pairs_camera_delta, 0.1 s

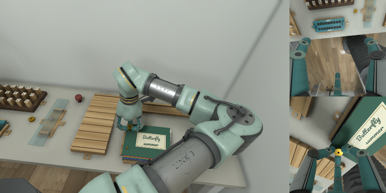R -58 112 621, -6 70 71, -2 71 -70, 18, tips 0 -16 146, 16 9 146, -15 9 146. L -621 -42 370, -6 70 71, 94 -19 27, 142, tips 0 82 147, 71 -41 147, -71 -41 147. Base. Camera 595, 5 -70 -71

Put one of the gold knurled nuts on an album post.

R: position x=+0 y=+3 z=+3 rotation rx=+0.1 ry=+0.0 rz=+0.0 grip=-15 thumb thumb_x=+1 thumb_y=+10 thumb_z=-5 index index_x=-17 index_y=-9 index_z=-10 middle middle_x=+14 middle_y=-6 middle_z=-8 | L: position x=+0 y=+0 z=+0 rotation rx=+0.1 ry=+0.0 rz=-0.1 | base forward=+0 left=+0 turn_left=+0.0
